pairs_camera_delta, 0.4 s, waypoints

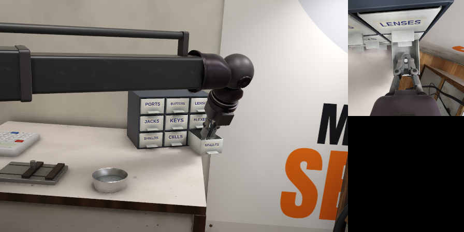R 84 41 894, -24 69 69, 94 -2 35, 7. Camera 305, 6 -97 -25

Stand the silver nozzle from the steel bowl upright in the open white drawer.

position x=-1 y=+8 z=+4 rotation rx=-4.7 ry=+0.2 rz=-2.0 grip=-7
